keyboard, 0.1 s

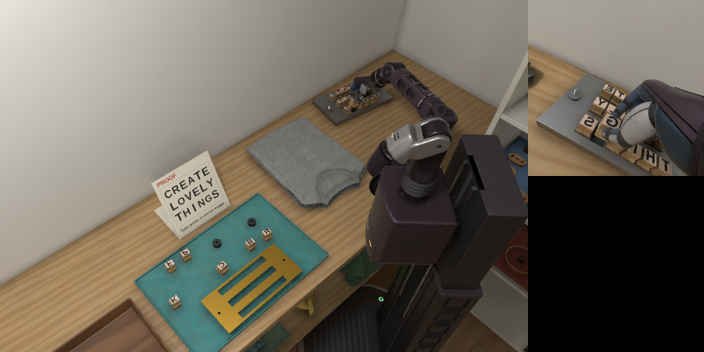R 346 1170 1374, -23 96 -12, -52 -2 85, 6, tips 13 25 104, 13 51 106, 6 37 54, -9 35 48, -18 35 44. Base. Camera 1246, 0 76 65, 100 -1 0

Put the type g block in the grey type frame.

> f6 x6
